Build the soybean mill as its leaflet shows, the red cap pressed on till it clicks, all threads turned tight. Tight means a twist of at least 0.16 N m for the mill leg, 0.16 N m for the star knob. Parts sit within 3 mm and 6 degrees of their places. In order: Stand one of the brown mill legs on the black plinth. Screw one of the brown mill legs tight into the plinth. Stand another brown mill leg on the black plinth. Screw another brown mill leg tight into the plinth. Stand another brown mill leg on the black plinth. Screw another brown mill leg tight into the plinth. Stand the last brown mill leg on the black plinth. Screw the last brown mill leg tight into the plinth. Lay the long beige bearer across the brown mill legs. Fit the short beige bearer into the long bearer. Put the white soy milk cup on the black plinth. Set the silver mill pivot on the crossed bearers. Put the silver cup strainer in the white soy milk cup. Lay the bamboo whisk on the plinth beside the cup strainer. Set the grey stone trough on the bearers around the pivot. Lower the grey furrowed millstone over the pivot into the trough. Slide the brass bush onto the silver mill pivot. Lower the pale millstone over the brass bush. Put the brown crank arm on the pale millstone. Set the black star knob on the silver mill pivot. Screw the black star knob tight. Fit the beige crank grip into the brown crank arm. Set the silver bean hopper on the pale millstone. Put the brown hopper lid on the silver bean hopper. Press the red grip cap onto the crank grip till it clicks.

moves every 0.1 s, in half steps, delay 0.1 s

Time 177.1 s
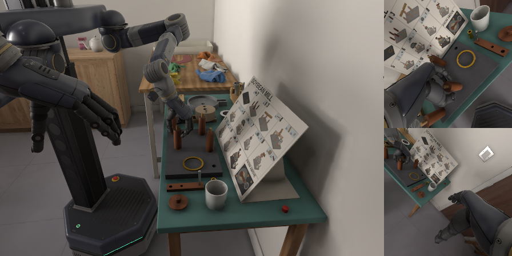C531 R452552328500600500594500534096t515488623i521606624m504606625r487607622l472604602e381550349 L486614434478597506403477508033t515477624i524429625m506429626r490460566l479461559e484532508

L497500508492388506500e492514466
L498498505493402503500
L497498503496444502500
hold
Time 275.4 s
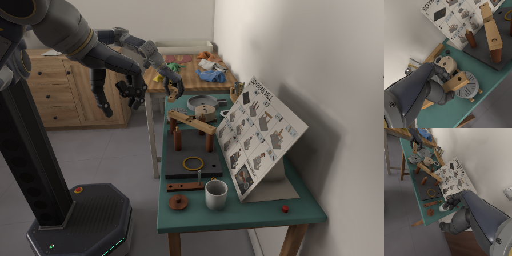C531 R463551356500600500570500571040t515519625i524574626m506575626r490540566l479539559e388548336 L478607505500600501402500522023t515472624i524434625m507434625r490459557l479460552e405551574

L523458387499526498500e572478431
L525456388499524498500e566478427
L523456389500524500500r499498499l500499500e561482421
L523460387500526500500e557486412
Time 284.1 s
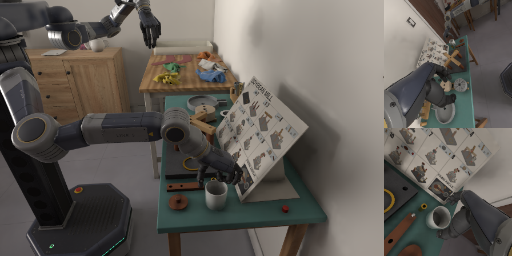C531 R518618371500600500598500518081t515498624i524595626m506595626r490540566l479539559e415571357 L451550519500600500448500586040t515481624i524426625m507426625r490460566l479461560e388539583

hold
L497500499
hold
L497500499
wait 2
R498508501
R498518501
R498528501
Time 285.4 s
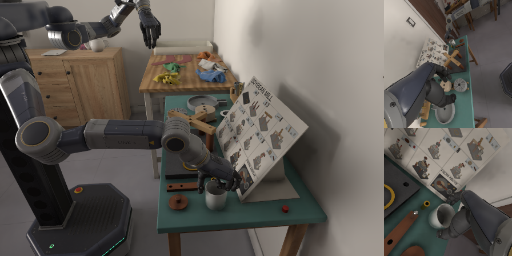C531 R518625371500600500598500518081t515498624i524595626m506595626r490540566l479539559e415574359 L451551519500600500448500586040t515481624i524426625m507426625r490460566l479461560e388539583

R498502501
hold
hold
Rt500506501i500497500m500496500
Rt500514501i500490500m500489500
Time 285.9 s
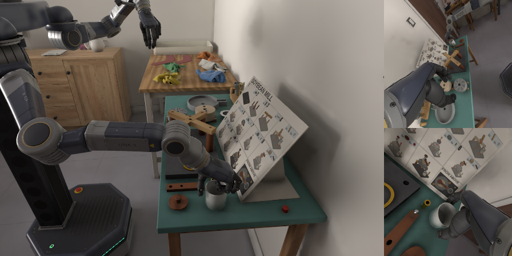C531 R518626371500600500598500518081t515498624i524595626m506595626r490540566l479539559e414575359 L451551519500600500448500586040t515481624i524426625m507426625r490460566l479461560e388539583

Rt500513500i500490499m500489499
Ri500490500m500494500
Rt500495500i500496500m500495500
Rt500501500i499499500m500498500
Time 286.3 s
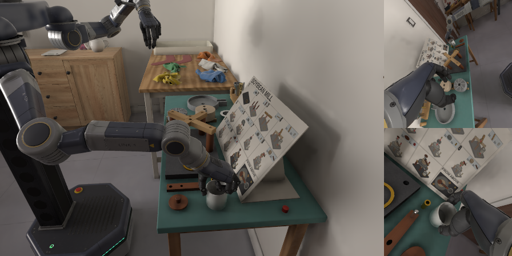C531 R518627371500600500598500518061t515510625i524586625m506585625r490540566l479539559e414575359 L451551519500600500448500586040t515481624i524426625m507426625r490460566l479461560e388539583

Rt501510500i499497500m500495499r500501498l500501498
Rt501518499i499493500m500493499r500500497l501500497
R498496501m500492499l501501497
R496480502t500517498i500490499m500490498r500500497l501501497
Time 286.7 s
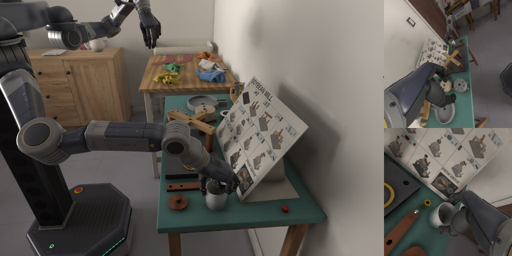C531 R518627371500600500598500518059t515510625i523584626m506583625r490540564l479539558e414575359 L451550519500600500448500586040t515481624i524426625m507426625r490460566l479461560e388539583

R497458503r500500497
R495432509l500500498
R490414517r500500497l500500498e503464481
R480412539500496500500e500464480
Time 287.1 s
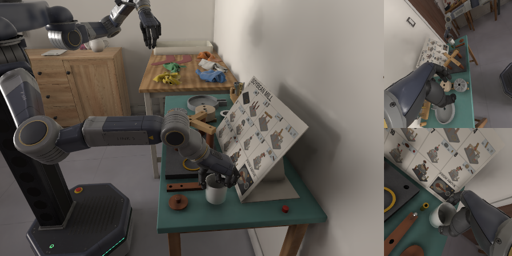C531 R517618372500600500598500518057t515510625i524582625m506582625r491540561l479540555e414572358 L451551519500600500448500586040t515481624i524426625m507426625r490460566l479461560e388539583

R471420563501492502500r500501497l500501498
R462446582501490502500 L498500501
R457472595500490500500
R455500603500488500500t502518498r499501499l500501499e501514506
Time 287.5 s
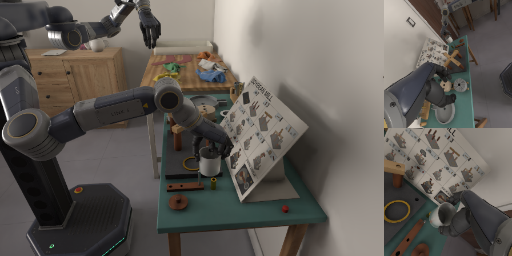C531 R512602384500600500597500523057t515510625i524582625m506582625r491541558l479541552e414567354 L451551519500600500448500586040t515481624i524426625m507426625r490460566l479461560e388539583

R456518600500488500500e502516510
R464536581501490502500
R472546560t501517498r500501499
R483548536502496499500
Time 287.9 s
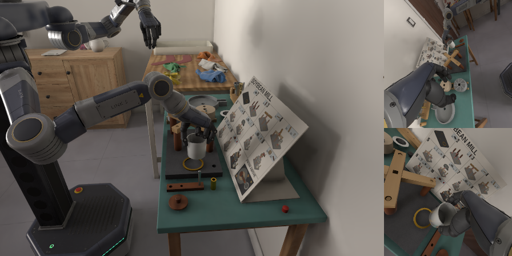C531 R503606405500600499595500530057t516510625i524583625m506582625r490541557l478542551e413571356 L451551519500600500448500586040t515481624i524426625m507426625r490460566l479461560e388539583

R490542517
R495532504
R496522502t501515499i499493500m500493499r500501499
R497512499
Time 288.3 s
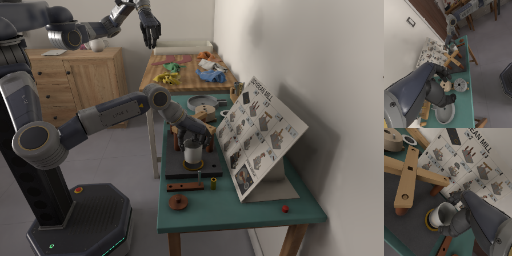C531 R500615411500600500595500532057t515510624i524583625m506582625r490542556l478542551e411577358 L451551519500600500448500586040t515481624i524426625m507426625r490460566l479461560e388539583

R499504498
Rt500515499
hold
Rt500516498i499492499
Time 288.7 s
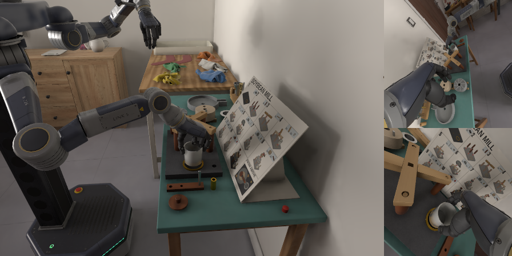C531 R501617410500600500595500532058t515510624i524583626m506582625r490543556l478542551e411578359 L451551519500600500448500586040t515481624i524426625m507426625r490460566l479461560e388539583

hold
hold
hold
R497502499501500502500t501515499
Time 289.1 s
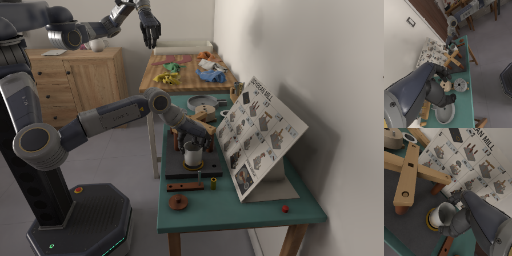C531 R500617410500600500595500532058t515510624i524583625m506582625r490543556l478542551e411578359 L451551519500600500448500586040t515481624i524426625m507426625r490460566l479461560e388539583

R497508497503500501500
R497510499t501513499i499493500m500493499
R497510499e502498499
R498508501
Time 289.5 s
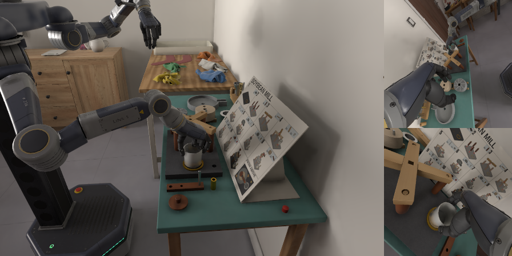C531 R500619410500600501595500532058t515510624i524583625m506582625r490543556l478542551e410579359 L451551519500600500448500586040t515481624i524426625m507426625r490460566l479461560e388539583

R499504498500500500500t501514499
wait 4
Rt500508500i500496500m500496500
Rt499500500i500499500m500499500
Rt500498500i500502500m500502500
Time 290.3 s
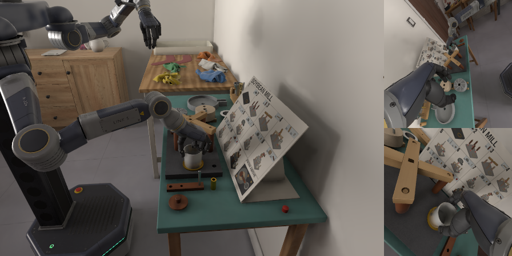C531 R500621410500600501595500532058t515509624i524583626m506582625r490543556l478542551e410579358 L451551519500600500448500586040t515481624i524426625m507426625r490460566l479461560e388539583

Rt500498500i500503500m500503500
Rt500497500i500504500m500504500
Rt500493500i500508500m500508500r500499502l500499501
R498498501m500508500r500497503l500498504
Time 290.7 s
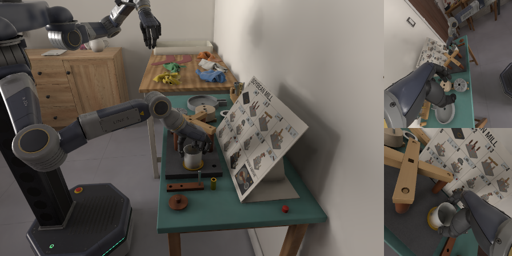C531 R500621410500600501595500532064t515506624i524586626m506585625r490543556l478542551e410579358 L451551519500600500448500586040t515481624i524426625m507426625r490460566l479461560e388539583

Rr500498506l500499503
Rt500499500r500499504l501499505
Rr500500503l501499504
Rr500500502l501499504
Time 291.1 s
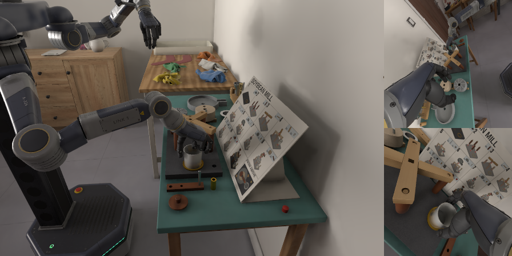C531 R500620410500600501595500532077t515500624i524592626m507593625r490540561l478540555e410579359 L451551519500600500448500586040t515481624i524426625m507426625r490460566l479461560e388539583

Rr500500502
R497496499r500500502l500500502
R497480499r500500502
R497460497r500500502
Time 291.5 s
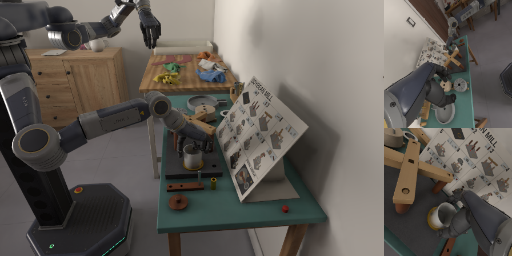C531 R500620410500600501595500532077t515501624i524592626m507593625r490540564l479539559e410579358 L451551519500600500448500586040t515481624i524426625m507426625r490460566l479461560e388539583

R492438491500498500500r500500502
R484422479500496500500
R470418461500490500500e486464467
R458420444500486500500e472464460
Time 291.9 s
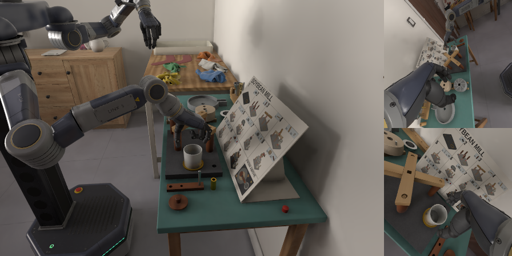C531 R498606407500600501594500534077t515501624i524592626m507593625r490540566l479539560e411574356 L451551519500600500448500586040t515481624i524426625m507426625r490460566l479461560e388539583

R454422435500484500500
R452424431500482500500
R450424430500482500500
R450426430499482503500
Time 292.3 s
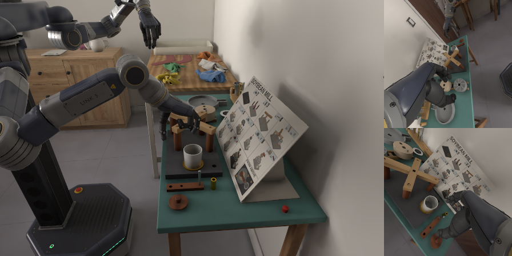C531 R488589392500600501589499546077t515501624i524592626m506593625r490540566l479539560e403568347 L451551519500600500448500586040t515481624i524426625m507426625r490460566l479461560e388539583

R451428432499482503500e468464472
R452428430500482500500e470464476
R451428428500482500500e471466480
R450428430500482500500e477460482
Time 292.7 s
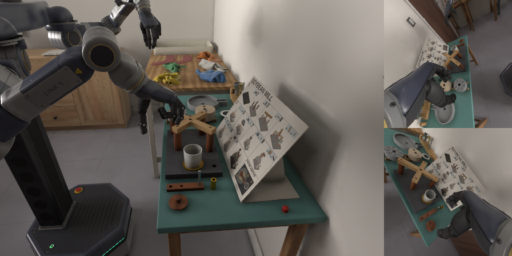C531 R478573377500600500582499557077t515501624i524592626m506593625r490540566l479539560e395561341 L451551519500600500448500586040t515481624i524426625m507426625r490460566l479461560e388539583

R451428432500484500500
R451430434501484502500
R459440442499486503500
R467452455498488501500
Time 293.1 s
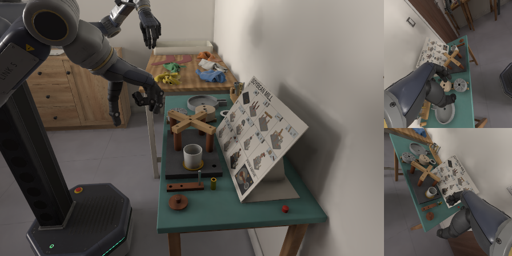C531 R467557362500600501574499567077t515501624i524592626m506593625r490540566l479539560e389553337 L451551519500600500448500586040t515481624i524426625m507426625r490460566l479461560e388539583

R476468471500492500500
R486480482500496500500
R492490491
hold
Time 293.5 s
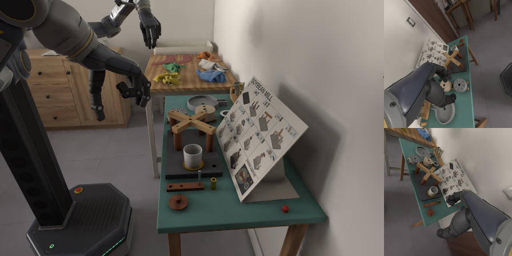C531 R463551356500600500570500571077t515501624i524592626m506593625r490540566l479539560e388549336 L451551519500600500448500586040t515481624i524426625m507426625r490460566l479461560e389539583

hold
hold
B502502502
B509506508
B519513517
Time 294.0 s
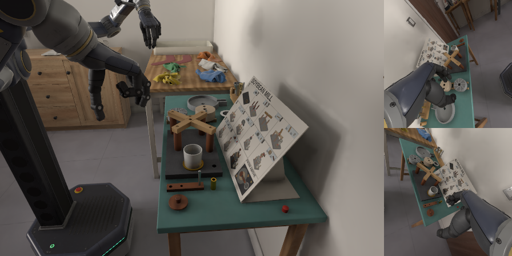C531 R464551356500600500570500571077t515501624i524592626m506593625r490540566l479539560e388548337 L451550519500600500448500585040t515481624i524426625m507426625r490460566l479461560e389539584

B529520525
B537526532
B544531538
B548535542
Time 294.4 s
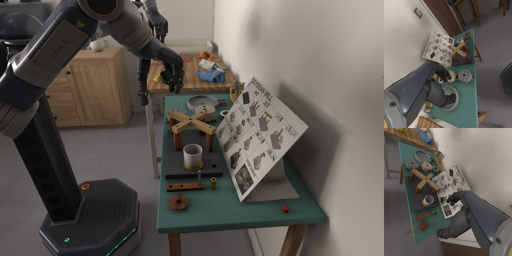C531 R485551378500600500564500577077t515501624i524592626m506593625r490540566l479539560e408548349 L459551539500600500441500581040t515481624i524426625m507426625r490460566l479461560e390539596

B550537544
B551538545
B550537545
B547534542
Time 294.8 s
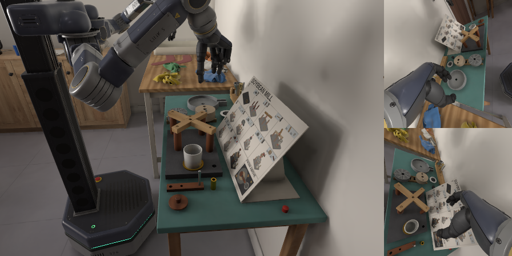C531 R516551417500600500553500585077t515501624i524592626m506593625r490540566l479539560e443548377 L468551573500600500431500572040t515481624i524426625m507426625r490460566l479461560e392539619

B542530537
B535525531
B527519524
B518513516
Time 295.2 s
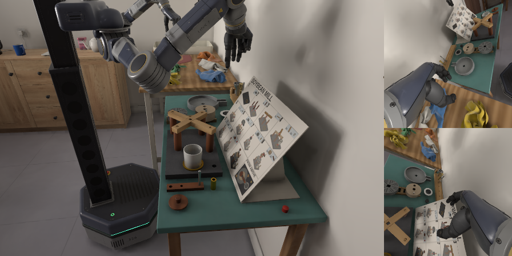C531 R536551450500600500543500590077t515501624i524592626m506593625r490540566l479539560e469548404 L471551600500600500423500564040t515481624i524426625m507426625r490460566l479461560e391539638

B508506507
hold
hold
hold
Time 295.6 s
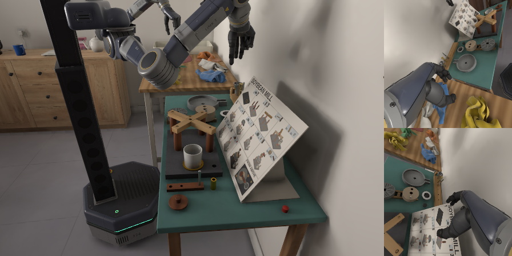C531 R538551456500600500542500591077t515501624i524592626m506593625r490540566l479539560e475548411 L471550605500600500422500562040t515481624i524426625m507426625r490460566l479461560e390539643

hold
hold
hold
hold
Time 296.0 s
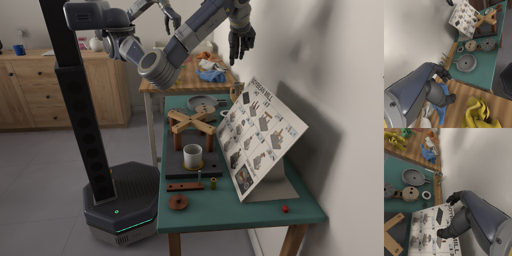C531 R539551456500600500542500591077t515501624i524592626m506593625r490540566l479539560e475548411 L472551605500600500422500562040t515481624i524426625m507426625r490460566l479461560e390539643

hold
R497498499
Rt500503500i500498500m500498500
R503506516501508502500t500511500i500490500m500489500
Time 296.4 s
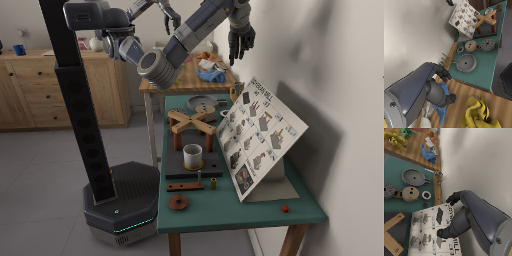C531 R539551455500600500542500591077t515501624i524592626m506593625r490540566l479539560e475548411 L471551604500600500422500562040t515481624i524426625m507426625r490460566l479461560e390539643

R510514533501518502500t500512500i500489500m500488500
R516522552503532503500t500512500i500489500m500488500
R522530569506542504500t500511500i500489500m500488500
R528536584507550506500t500510500i500488500m500488500
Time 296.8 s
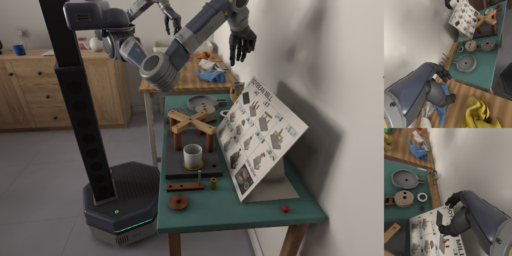C531 R542555464498600502557499582052t515513624i524580626m506580625r490540566l479539560e476550412 L471551604500600500422500562040t515481624i524426625m507426625r490460566l479461560e390539643

R532540593509556505500t500509500i500493500m500495500e525510522
R532544597509558505500t500502500i500494500m500495500e528506525
R530544598510560502500t500503500e537504534
R531542600512560501500t500501500m500498500e543504542
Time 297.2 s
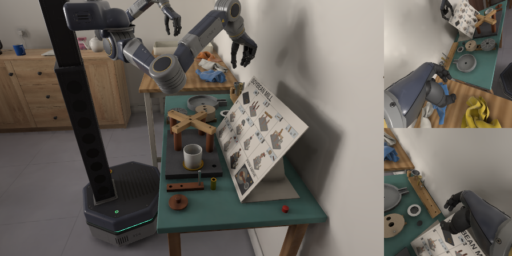C531 R549565485496599509586499551034t515522624i524570626m506571626r490540566l479539560e481553417 L471551605500600500422500562040t515481624i524426625m507426625r490460566l479461560e390539643

R532542597512560501500t501512498i499494499m500495498r500500499l500500499
R532544597511560500500t500502500i500499500m500499500r499500500l501500500
R533544599510560498500t500501500i500501500
R530544598510560498500r500500501
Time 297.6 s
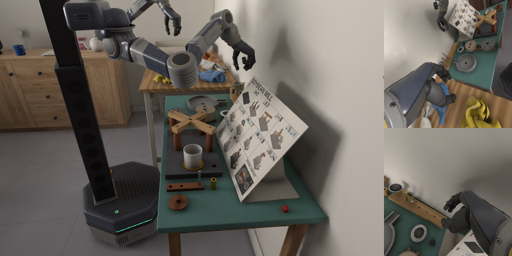C531 R557574507501598519600497508024t516528624i523566625m506567625r490540566l479539559e492554429 L471551605500600500422500562040t515481624i524426625m507426625r490460566l479461560e390539643

R530544598509560496500m500501500
R530546598508560494500t500499500e545502622
R529548596508558494500e534504632
R525548583508552494500e521508626
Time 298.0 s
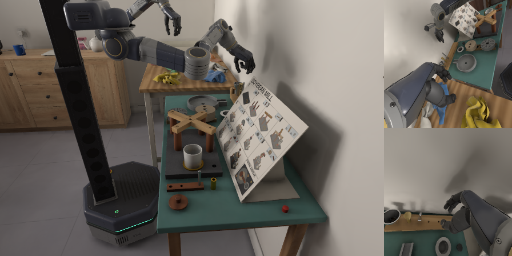C531 R564585530513597522593496464028t515525624i524569626m506568625r490540566l479539560e503555453 L471551605500600500422500562040t515481624i524426625m507426625r490460566l479461560e390539643

R520548570507544495500e507508611
R515542548505532496500
R509538531503520497500
R504530514501512497500
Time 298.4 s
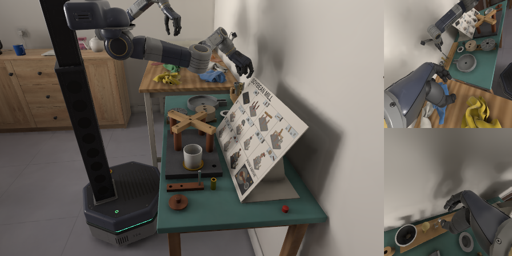C531 R569595544522595521578495438028t515525624i524569626m506568625r490540566l479539560e505556476 L471551605500600500422500562040t515481624i524426625m507426625r490460566l479461560e390539643

R500522504
R499514498
R499506498
R499502498
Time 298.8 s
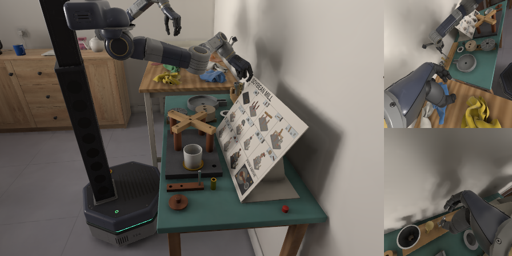C531 R570600545524595520576495435028t515525624i524569626m506568625r490540566l479539560e505559480 L471551605500600500422500562040t515481624i524426625m507426625r490460566l479461560e390539643

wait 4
R498498496
hold
R498498496
R498498496
hold
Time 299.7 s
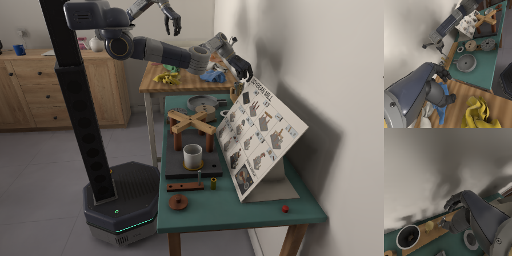C531 R570600545524595520576495436028t515525624i524569626m506568625r490540566l479539560e505559480 L471551605500600500422500562040t515481624i524426625m507426625r490460566l479461560e390539643

hold
R499508498
R499518498
R497528499
R497534499
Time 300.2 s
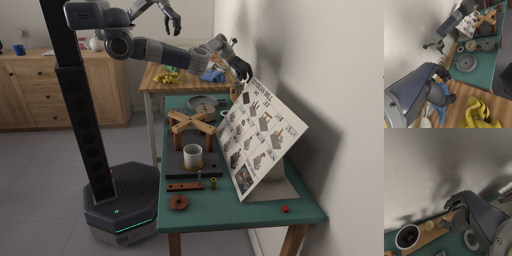C531 R570602545524595520576495436028t515525624i524569626m506568625r490540566l479539560e504560480 L471551605500600500422500562040t515481624i524426625m507426625r490460566l479461560e390539643

R499536498e497512503
R498532496e499506503
R498524496e497508503
R498516496
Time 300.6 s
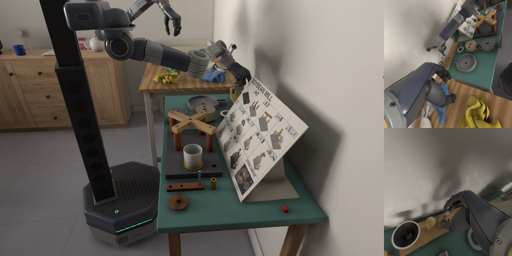C531 R570609545524595520576495436028t515525624i524569626m506568625r490540566l479539560e504563480 L471551605500600500422500562040t515481624i524426625m507426625r490460566l479461560e390539643

R499508498
R499504498
hold
hold
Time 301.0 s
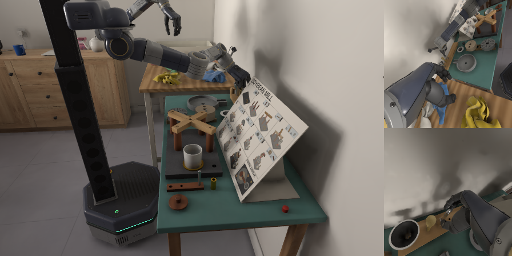C531 R570612545524595520576495436028t515525624i524569626m506568625r490540566l479539560e503564480 L471551605500600500422500562040t515481624i524426625m507426625r490460566l479461560e390539643

hold
Rt500505500i500494500m500495500
hold
Ri500494500m500495500
Rt500504500i500494500m500495500
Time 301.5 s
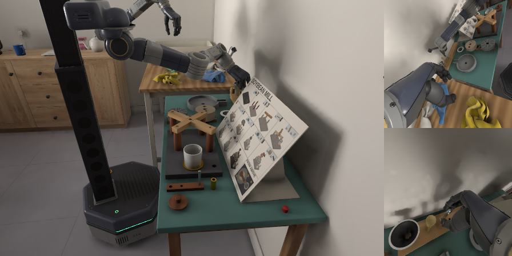C531 R570612545524595520576495436020t515529624i524564626m506564625r490540566l479539560e503564480 L471551605500600500422500562040t515481624i524426625m507426625r490460566l479461560e390539643

Rt500504500i500494500m500495500
Ri500494500m500495500
Rt500504500i500494500m500495500
Rt500504500i500494500m500495500
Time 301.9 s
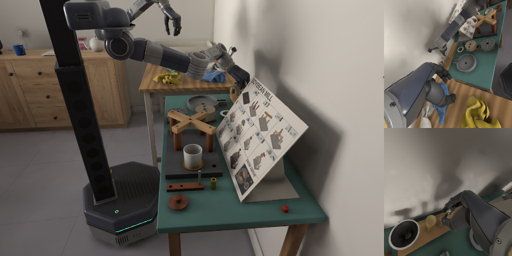C531 R570612545524595520576495436010t515533624i524557626m506559625r490540566l479539560e503564480 L471551605500600500422500562040t515481624i524426625m507426625r490460566l479461560e390539643

Rt500504500i500494499m500495500
Rt500504500m500495500
Rt500502499m500499499
Rt500508497i499497499m499498498r500500498l500500499
